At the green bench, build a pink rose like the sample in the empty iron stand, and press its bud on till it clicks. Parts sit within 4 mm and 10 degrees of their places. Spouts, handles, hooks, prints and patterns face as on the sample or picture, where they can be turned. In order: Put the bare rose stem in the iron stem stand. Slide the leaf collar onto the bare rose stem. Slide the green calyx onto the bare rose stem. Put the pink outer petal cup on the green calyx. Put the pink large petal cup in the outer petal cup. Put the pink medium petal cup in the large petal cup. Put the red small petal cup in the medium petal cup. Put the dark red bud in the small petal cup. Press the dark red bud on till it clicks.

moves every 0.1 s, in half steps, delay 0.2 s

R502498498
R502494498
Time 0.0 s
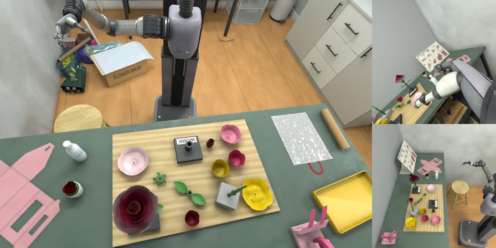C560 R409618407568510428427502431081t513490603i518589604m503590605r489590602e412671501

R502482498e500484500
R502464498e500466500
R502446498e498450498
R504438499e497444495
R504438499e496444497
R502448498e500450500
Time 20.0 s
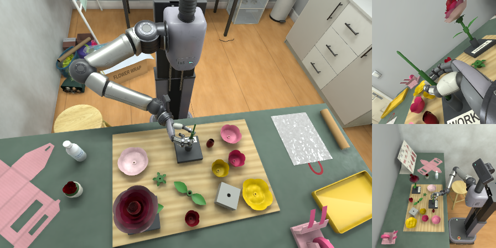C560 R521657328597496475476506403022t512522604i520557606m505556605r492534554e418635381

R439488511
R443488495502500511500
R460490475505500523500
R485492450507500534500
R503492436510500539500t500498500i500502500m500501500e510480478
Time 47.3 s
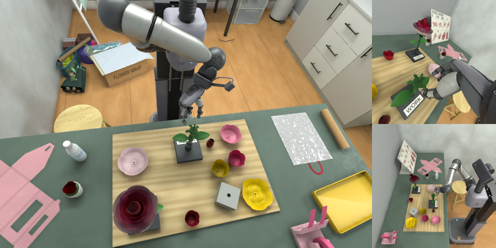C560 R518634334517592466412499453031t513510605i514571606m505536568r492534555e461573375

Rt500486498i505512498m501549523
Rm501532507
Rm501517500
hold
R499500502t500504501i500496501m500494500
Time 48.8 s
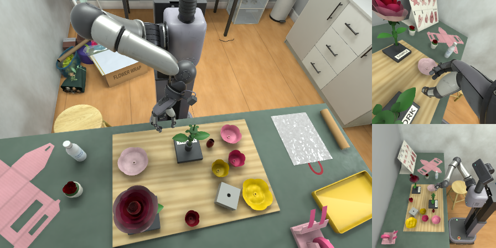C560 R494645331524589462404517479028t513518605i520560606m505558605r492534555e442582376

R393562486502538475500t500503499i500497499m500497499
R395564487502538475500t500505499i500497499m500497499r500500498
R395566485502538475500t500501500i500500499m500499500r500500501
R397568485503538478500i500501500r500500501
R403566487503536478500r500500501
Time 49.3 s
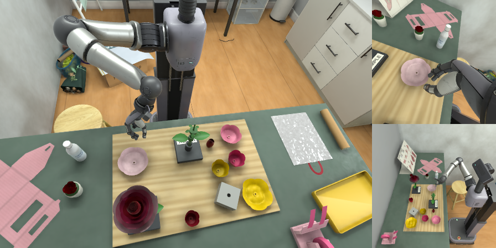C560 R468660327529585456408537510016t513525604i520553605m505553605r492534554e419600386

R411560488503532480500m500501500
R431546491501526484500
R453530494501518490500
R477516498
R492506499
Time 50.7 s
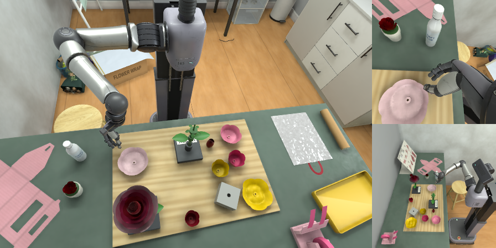C560 R449673323531581451419550532018t513524605i520554605m505555605r492534556e410614395

hold
R506506496
R510516491
R514530484
R518536479501500498500
R518536479
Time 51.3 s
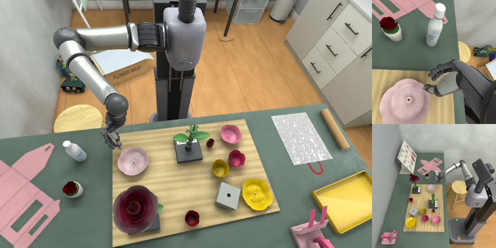C560 R450675322531581451419550532018t513524605i520554605m505555605r492534556e411612392

R515532480
R513526486
R510520489
R508512494
R505506498
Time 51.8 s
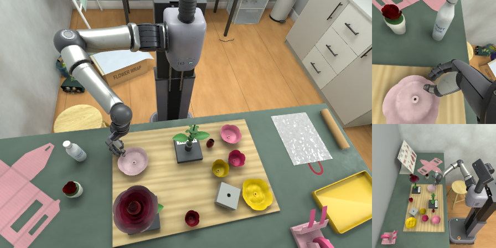C560 R453682318531581451420550532018t513524605i520554605m505555605r492534556e415610386

hold
Rt500505500i500497500m500496500
R502498501t500506500i500496500m500495500
Ri500496500
Rt500505500i500496500m500495500
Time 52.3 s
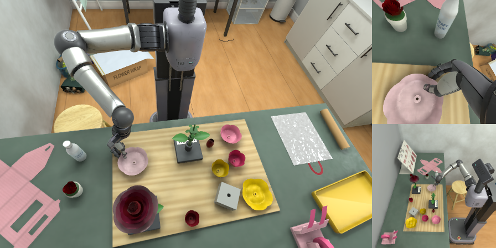C560 R454683317531581451420550532014t513526605i520553605m505553605r492534556e416609385

Rt500505500i500496500m500495500
Rt500505500i500495500m500495500
Rt500505500i500495500m500495500
Rt500504500i500495500m500495500
Rt500503498i500499499m500499499
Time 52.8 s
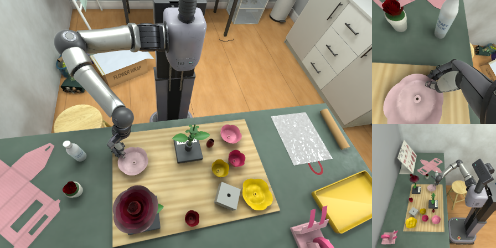C560 R454683317531581451420550532001t513533605i520547605m505546605r492534556e416609385

Rt501508497i499498499m499498498r500500498
Rt501509496
Ri499497499m500496498r500500497
hold
Rt500507498i499496498r500500498
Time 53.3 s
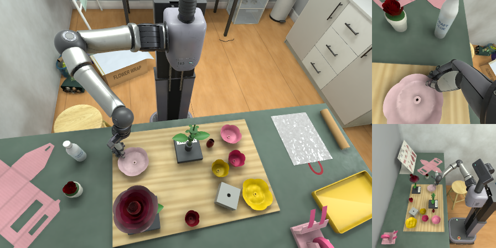C560 R454683317531581451420550532000t513535604i520546606m505545605r492534554e416609385

hold
Rr500500498
hold
R502492501
R502480501r500501498
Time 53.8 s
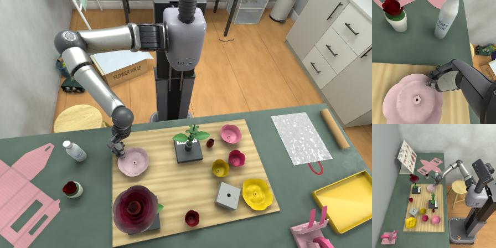C560 R454683317531581451420550532000t513534604i520545605m506545605r492534551e416609385

R506460502500498500500
R514438503500494500500
R526416505498490499500
R540400507499484497500
R550390509499478496500e500478511
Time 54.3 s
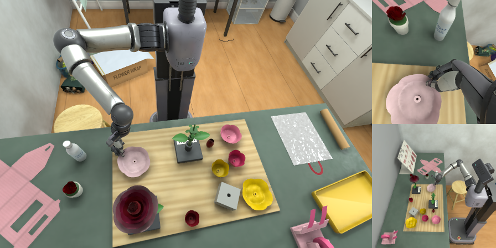C560 R455676317533581451419551530000t513534605i520545605m506545605r492535549e415607387

R554384508501474496500
R556382509499474496500
R556382509499476496500
R560386510499476496500
R566388510499476496500
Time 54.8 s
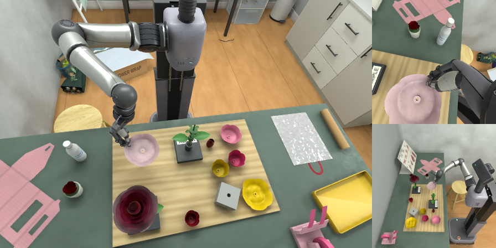C560 R465652319542580457417553517000t513534605i520545605m506545605r492535549e417601388

R576396512499474496500
R586406513499472496500
R600424516499472496500
R612444518499470496500
R614464519499472496500
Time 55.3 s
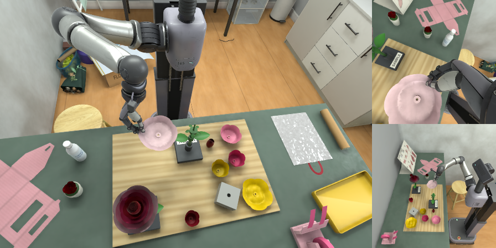C560 R481630322552578466417556501000t513534605i520545605m506545605r492535549e425589386

R610478517499476496500
R590490514499482496500
R566498512
R540504507
R520502505
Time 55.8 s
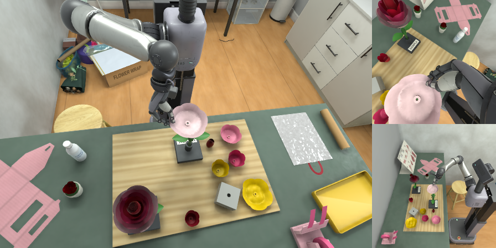C560 R504623325560577476420558486000t513534605i520545605m506545605r492535549e436582381

hold
R504500501
hold
hold
hold
hold
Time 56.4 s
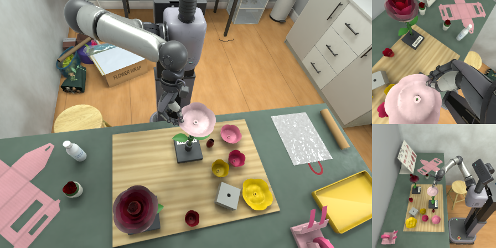C560 R507624326560576476420558485000t513534605i520545605m506545605r492535549e437581380

R502502505492502499500
R501506509484504497500
R500510511482504496500t501508498i500498500m499495498r500501499
R501514509486502497500
R502518507492502497500
R503518503t501507497i499496498
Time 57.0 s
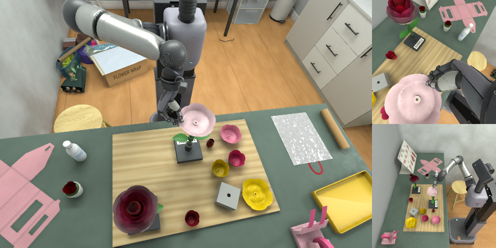C560 R507625327561573469421558481000t513535605i520546606m505545605r492536548e435582382

R504512501
hold
hold
hold
R501508503499498502500
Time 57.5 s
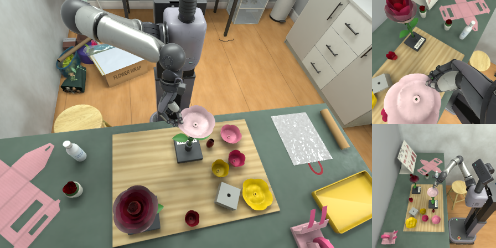C560 R507628327562572467421559481000t513534604i520546605m505544605r492536548e434583382

R502516501
R502522501497496501500
R502524501497496501500
R501526503497496503500
R501526503497496503500
R502524501
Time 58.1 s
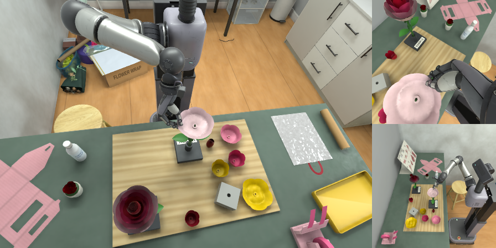C560 R507632327562572468421558479000t513534604i520546605m505544605r492536548e433584381

R502522501
R502516501
hold
hold
hold
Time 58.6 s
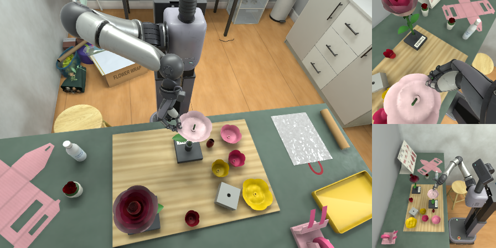C560 R507637327561572468421557477000t513534604i520546605m505544605r492536548e433585381

hold
hold
Rt500504499i500499500m500498499
Rt499500500i500499500m500499500
Rt500498500i500501500m500502500
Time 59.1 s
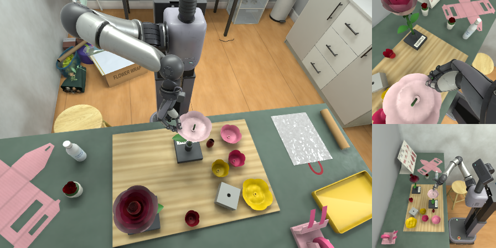C560 R507637327561572468421557477000t513534604i520546605m505544605r492536548e433585381

Rt500497500i500503500m500503500
Rt500497500i500505500m500504500
Rt500495500i500506500m500506500r500499502
Ri500503500m500505500r500499504
Rr500499505
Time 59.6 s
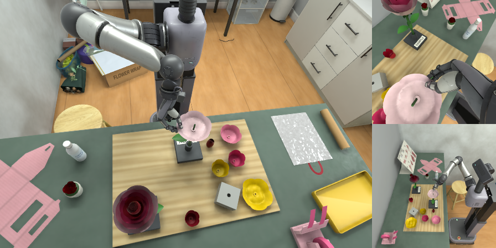C560 R507637327561572468421557477007t513530605i520550605m505549605r492536548e433585381

Rr500499505
Rt500499500
R501498503t500497500i500503500m500503500r500499502
R496492505r500500501
R489484509r500500501
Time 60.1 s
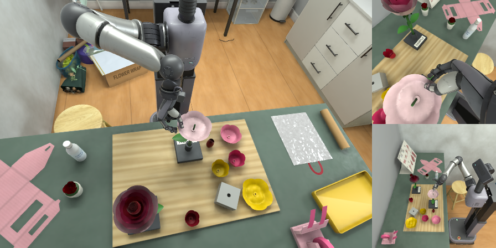C560 R507637327561572468421557477013t513526605i520552605m505553605r492534554e433585381

R481474512
R483468526
R492466546501500504500
R517478567502502507500
R548498587502502511500
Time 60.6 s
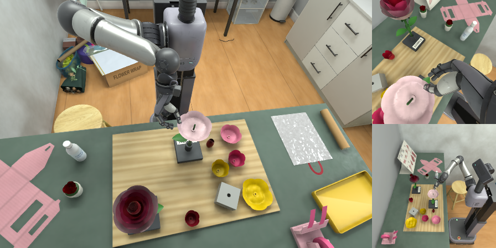C560 R503632331561572468421557477018t513524605i520555605m505555605r492534555e429585384

R578518593503502516500e570450486
R594536590504504518500e600442475
R601550575504504518500
R601564556505504517500
R603578534505502517500
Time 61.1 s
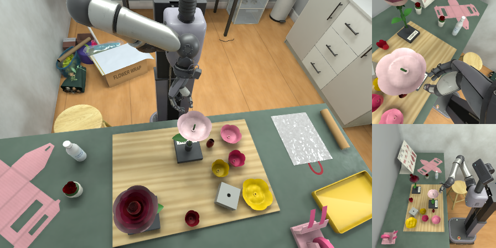C560 R518636349552579468414548480018t513524605i520555605m505555605r492534555e445574382

R601588514506502515500
R601594497504502514500
R598596487504502514500
R593594483504502514500
R587588481502502513500
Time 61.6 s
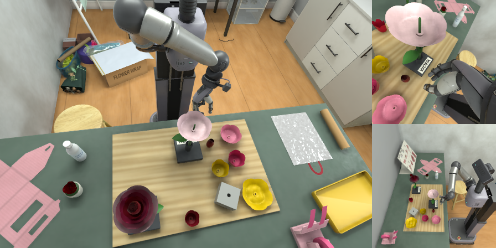C560 R539655352541586469409538484018t513524605i520555605m505555605r492534555e478575373

R573574485500502511500
R552554491
R529532495501500504500
R513514498
hold
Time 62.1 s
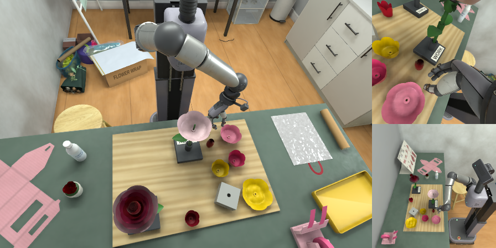C560 R553670349534589470406531485018t513524605i520555605m505555605r492534555e498586369

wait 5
R497500501
hold
hold
hold
hold
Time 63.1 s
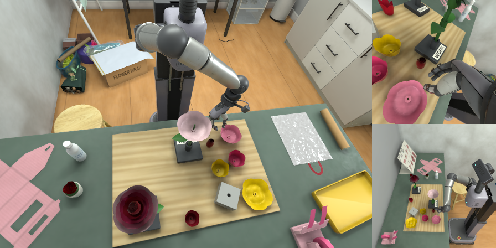C560 R553671349534589470406530485018t513524605i520555605m505555605r492534555e499587369

R505508498
R508516494
R514530490
R517536487501500498500
R517538487
R515534488
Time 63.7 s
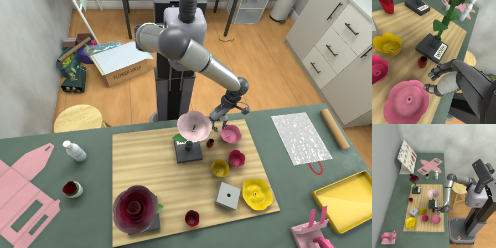C560 R555674348533589470406530485018t513524605i520555605m505555605r492534555e501590368

R511528491
R511522493
R506514496
hold
hold
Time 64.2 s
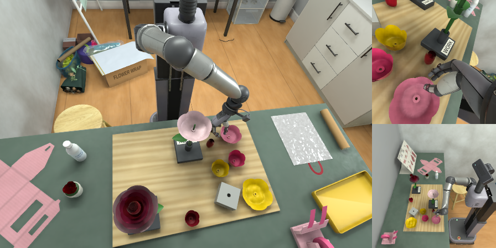C560 R558681345534589471406531485018t513524605i520555605m505555605r492534555e505595367

Rt500505500i500496500m500495500
Rt500506500i500495500
Rt500506500i500495500m500494500
Rt500505500i500495500m500494500
Rt500505500i500495500m500494500
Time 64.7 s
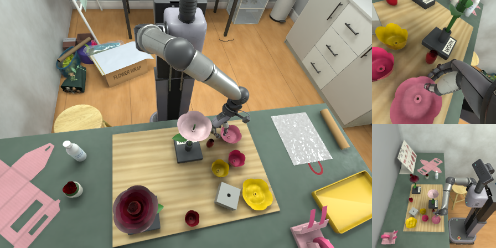C560 R558681345534589471406531485011t513528605i520552605m505551606r492534555e505595367

Rt500505500i500495500m500494500
Rt500505500i500494500
Rt500504498i499498499m500498498
Rt501508496i498497498m499497497r500500498
Ri498498497
